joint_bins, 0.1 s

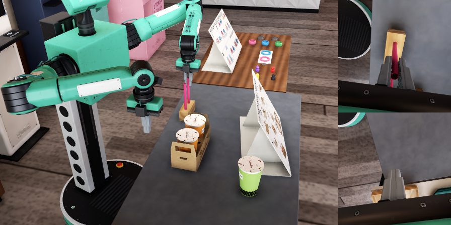R joints 120 50 -108 98 -70 93 -59, 583 -298 309, -1 0 -100, 97 25 -1, 0. L joints 116 64 -116 134 97 -81 -9, 408 273 171, -1 0 -100, 97 24 -1, 11. Torso joints 602. Base. Camera 1228 -1093 1028, -48 69 -54, 84 54 -5

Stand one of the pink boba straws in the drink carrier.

128 128 128 128 128 128 128 0 130 128 130 128 132 126 127 20 128 128 128 128
